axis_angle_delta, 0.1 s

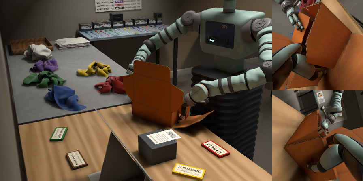R 505 -123 44, 39 37 -85, -12 93 35, 53, tips 13 16 104, 18 84 106, 3 80 105. L 501 93 16, 35 1 -94, -18 98 -6, 0, tips 15 -25 104, 17 -35 103, 4 -34 102. Base. Camera 1447 1009 686, -57 -74 -37, -79 62 -2

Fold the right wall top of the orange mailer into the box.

right position: 0.1 -0.1 -0.7; rotation: -1.00 0.01 0.00 2.1; gripper: 3.7; thumb: 0.0 0.1 0.0; index: 0.0 -0.4 0.1; middle: 0.0 -0.5 0.0
left position: 0.0 0.0 -0.2; rotation: -0.88 0.20 0.43 0.1; thumb: 0.4 -2.5 -1.0; index: -0.2 1.2 -0.7; middle: 0.1 1.0 -0.8
base: 0.0 0.0 0.0
